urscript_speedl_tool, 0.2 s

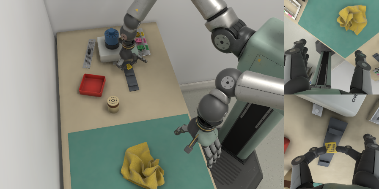R -24 1062 936, 1 100 1, 81 -1 59, 22, tips 0 -22 129, 23 87 140, 0 18 131, -23 93 137. L 213 826 387, 0 100 0, -74 0 67, 126, tips 0 76 145, 23 -74 147, 0 -74 147, -23 -74 147. Base. Camera 1101, 3 81 58, 100 -4 0

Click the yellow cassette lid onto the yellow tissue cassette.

speedl(in_tool([-0.077, -0.031, 0.007, 0.02, 0.05, -1.08]), a=5) # right
rq_move(241) # right
set_thumb([0.000, 0.000, 0.000]) # right
set_index([0.000, 0.000, 0.000]) # right
set_middle([0.000, 0.000, 0.000]) # right
set_ring([0.000, 0.000, 0.000]) # right
speedl(in_tool([0.000, 0.000, 0.000, 0.00, 0.00, 0.00]), a=5) # left
rq_move(0) # left
set_thumb([0.000, 0.000, 0.000]) # left
set_index([0.000, 0.000, 0.000]) # left
set_middle([0.000, 0.000, 0.000]) # left
set_ring([0.000, 0.000, 0.000]) # left
set_base([0.000, 0.000, 0.00])
